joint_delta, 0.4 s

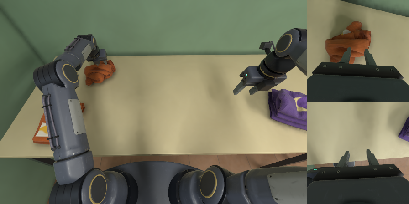R joints 18 -3 7 99 -18 70 -9, 388 -356 272, 17 0 -99, 0 -100 0, 53. L joints 6 58 -3 41 -20 51 5, 753 330 121, 45 7 -89, 14 -99 0, 41. Torso joints 477. Base. Head 0 54. Camera 46 0 680, 58 0 -81, 0 -100 0

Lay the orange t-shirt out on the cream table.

L499547509484500464482500 B500500500
